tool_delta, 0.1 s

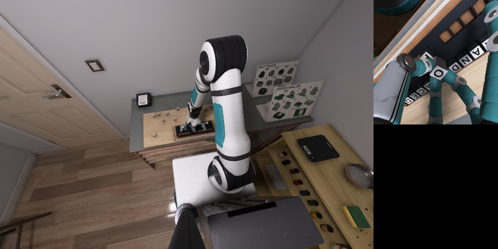R 47 827 457, 0 100 0, -6 0 100, 13, tips 0 -14 146, 90 -29 145, 9 14 147, -8 10 146, -90 -29 145. Base. Head -10 60. Camera 1747, 0 87 50, 100 0 0

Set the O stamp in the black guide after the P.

R468495506500500526487t500508496i500500500m495490494r504495497l500500500 E499500
